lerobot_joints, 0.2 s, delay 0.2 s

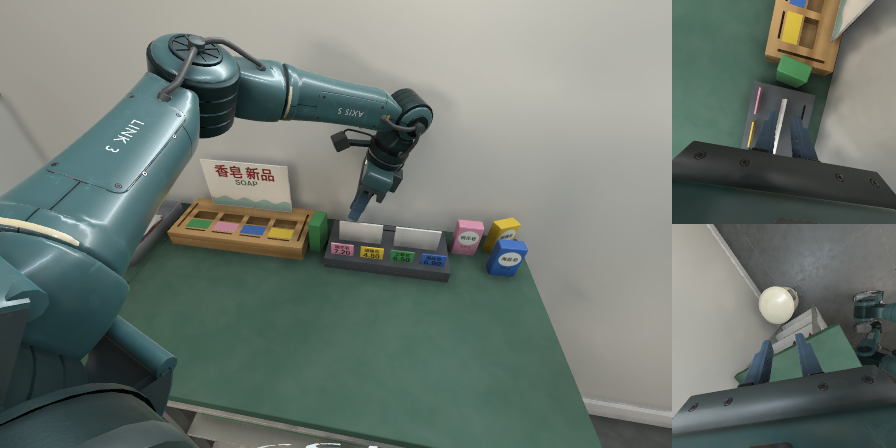R joints 84 57 -71 115 -99 102 147, 445 -263 184, 20 -8 -98, -98 3 -20, 32. L joints 104 26 -119 71 -81 92 150, 545 251 111, -12 33 -94, 94 35 1, 20. Torso joints 346. Base. Head 30 40. Camera 103 42 484, 66 38 -64, 50 -87 0
{"right_j1.pos": 84.5, "right_j2.pos": 57.4, "right_j3.pos": -70.5, "right_j4.pos": 115.1, "right_j5.pos": -98.8, "right_j6.pos": 102.3, "right_j7.pos": 146.8, "right_grip.pos": 29, "left_j1.pos": 104.2, "left_j2.pos": 26.0, "left_j3.pos": -118.5, "left_j4.pos": 70.6, "left_j5.pos": -80.5, "left_j6.pos": 91.5, "left_j7.pos": 150.4, "left_grip.pos": 18, "t1.pos": 346.3, "forward.pos": 0.0, "left.pos": 0.0, "turn_left.pos": 0.0, "pan.pos": 29.9, "tilt.pos": 40.1}

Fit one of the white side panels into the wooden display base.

{"right_j1.pos": 84.5, "right_j2.pos": 57.5, "right_j3.pos": -70.5, "right_j4.pos": 115.1, "right_j5.pos": -98.8, "right_j6.pos": 102.3, "right_j7.pos": 146.7, "right_grip.pos": 29, "left_j1.pos": 100.9, "left_j2.pos": 23.8, "left_j3.pos": -118.9, "left_j4.pos": 68.6, "left_j5.pos": -81.4, "left_j6.pos": 89.4, "left_j7.pos": 151.2, "left_grip.pos": 18, "t1.pos": 346.3, "forward.pos": 0.0, "left.pos": 0.0, "turn_left.pos": 0.0, "pan.pos": 29.9, "tilt.pos": 40.1}
